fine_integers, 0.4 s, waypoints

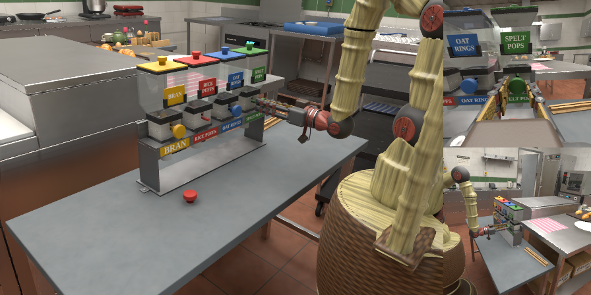R 559 -104 190, 100 6 0, 6 -100 0, 37. Base. Camera -149 815 566, 64 -64 -43, -70 -72 3
55910,-10381,18968,-21926,-625,-21838,3736,0,0,0

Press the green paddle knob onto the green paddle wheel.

57287,-10362,18931,-21951,-621,-21819,2976,-3,2,0
